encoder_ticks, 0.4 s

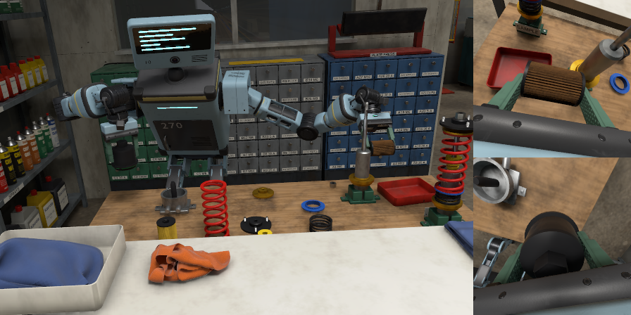R joints 132 23 -79 86 95 -104 -155, 558 -104 196, 0 -1 -100, 63 -77 1, 77. L joints 28 60 63 79 -112 86 -31, 393 784 167, 75 11 -66, 16 -99 1, 82. Torso joints 270. Base. Camera 1808 442 683, -92 -12 -37, -10 99 -5
3551,2314,1147,3028,3132,861,281,77,2363,2726,2767,2949,779,3027,1699,82,270,0,0,2048

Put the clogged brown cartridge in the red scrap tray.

3552,2313,1147,3029,3133,861,281,67,2500,2841,2523,2656,835,2836,1622,76,270,0,0,2048
